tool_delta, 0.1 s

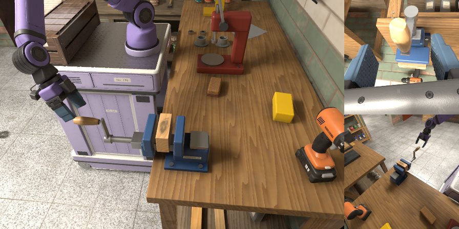R -326 504 552, 44 87 -22, 9 20 98, 73. Camera 1584, -2 69 72, 100 2 0

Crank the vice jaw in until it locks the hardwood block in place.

R503502536500500502495
